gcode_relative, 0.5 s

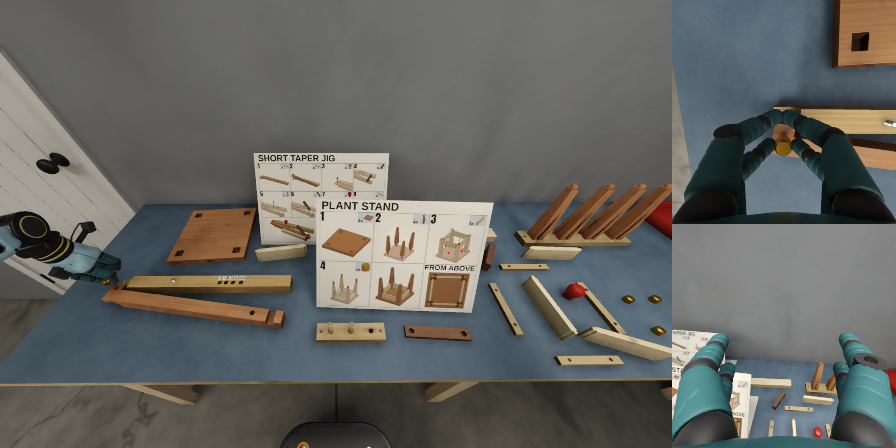R 380 -484 552, 97 2 -22, 4 -100 8, 112, tips 19 -66 131, 19 66 131, -19 66 131, -19 -66 131. L 476 609 81, 21 0 -98, 1 -100 1, 0, tips 18 4 131, 19 -9 130, -19 -17 131, -19 16 131. Base. Head 0 45. Camera 133 0 614, 71 0 -71, 0 -100 0

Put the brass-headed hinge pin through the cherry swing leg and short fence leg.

T2 G91 G1 X1.5 Y-0.2 Z-10.5
